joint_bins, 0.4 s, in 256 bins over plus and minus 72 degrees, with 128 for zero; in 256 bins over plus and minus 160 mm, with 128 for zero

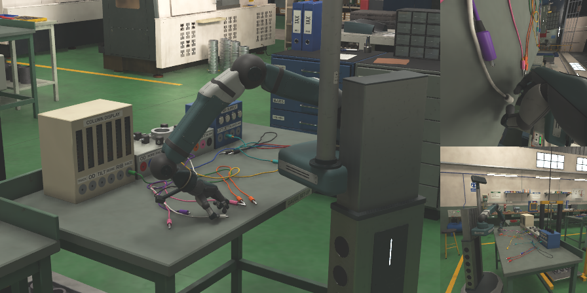R joints -77 60 81 93 123, 126 389 10, -59 -33 -73, 50 -87 -1, 16, tips 17 25 106, 17 69 108, 7 43 75. Torso joints 665. Base. Camera -1449 1367 767, 82 -50 -28, -52 -85 0

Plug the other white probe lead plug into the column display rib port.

128 131 126 127 128 42 128 128 128 128 128 128 128 128 128 128 128 128 128
